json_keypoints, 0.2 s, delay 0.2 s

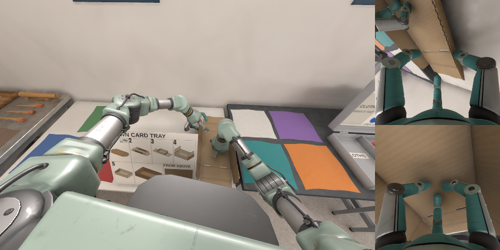R 495 -82 812, 2 1 -100, -74 -67 -2, 24, tips 0 -25 141, 15 9 141, -15 9 141. L 623 22 880, 12 -60 -79, -16 77 -61, 75, tips 0 44 147, 40 -23 147, -40 -23 147. Base. Head 12 50. Camera 103 17 1504, 63 13 -77, 21 -98 0
{"right": {"points": [493.1, -83.2, 931.9, 511.3, -67.4, 812.3, 478.6, -96.7, 811.5], "thumb": [0.0, -24.7, 141.3], "index": [15.2, 9.1, 141.0], "middle": [-15.1, 8.8, 140.9]}, "left": {"points": [608.3, 94.5, 974.4, 615.3, 59.1, 850.5, 630.1, -14.4, 908.7], "thumb": [0.0, 44.4, 146.7], "index": [39.8, -23.1, 147.0], "middle": [-39.9, -23.1, 146.8]}, "base": [0.0, 0.0, 0.000], "head": [0.208, 0.873]}

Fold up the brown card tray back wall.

{"right": {"points": [488.8, -83.8, 915.2, 513.2, -61.7, 795.1, 463.7, -106.3, 795.3], "thumb": [0.0, -32.5, 146.0], "index": [27.3, 15.5, 145.5], "middle": [-27.2, 15.3, 145.4]}, "left": {"points": [610.7, 70.4, 978.4, 619.5, 28.7, 859.2, 631.8, -33.1, 908.7], "thumb": [0.0, 38.2, 145.7], "index": [39.7, -23.0, 147.1], "middle": [-39.8, -23.2, 146.5]}, "base": [-0.2, -0.1, -0.001], "head": [0.206, 0.872]}
